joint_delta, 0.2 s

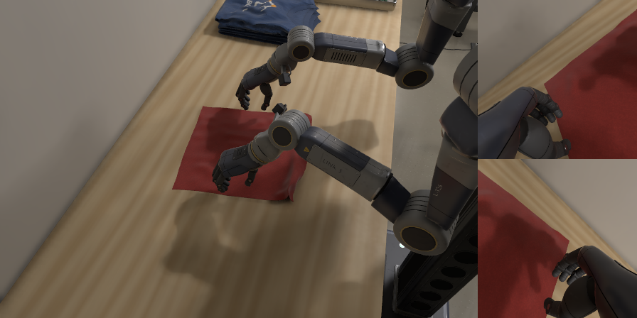R joints 29 13 -43 90 4 -62 8, 514 -140 42, 0 0 -100, 99 13 0, 35, tips 15 22 124, 21 72 125, 4 72 125, -13 73 122, -28 74 109. L joints 27 4 -44 96 -14 -66 28, 476 137 43, 0 0 -100, -99 -13 0, 36, tips 15 -22 125, 21 -72 125, 4 -73 125, -13 -73 122, -28 -75 109. Torso joints 681. Base. Camera 280 662 778, 22 -61 -76, -95 -31 -3

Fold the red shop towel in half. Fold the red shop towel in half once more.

R498494501472496534499501t500500500m500500500l500500500 L500493503472493535505501t500500500i500500500m500500500r500500500l500500500 B500500500
